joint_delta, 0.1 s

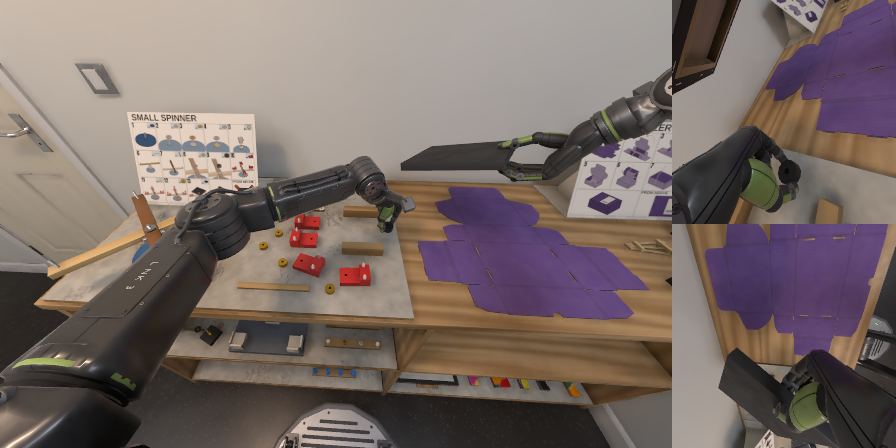R joints 93 62 -67 75 108 -84 145, 583 -340 286, 60 76 -25, -16 -20 -97, 13, tips 13 31 124, 17 59 125, 3 58 125, -13 56 119, -27 60 109. L joints 82 3 -84 65 68 -57 21, 576 -121 69, -1 0 -100, -71 70 0, 15, tips 15 -26 124, 15 -67 126, 7 -44 63, -10 -42 56, -22 -41 51. Torso joints 381. Base. Head 3 44. Camera 106 1 514, 72 4 -69, 5 -100 0

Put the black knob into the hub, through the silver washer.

R500501501502501501501487t503536484i503478490m501493497r500497499l500500500 L533567493607479459607485t501486496i502515496m500500500r500498499l501501501 B500500500
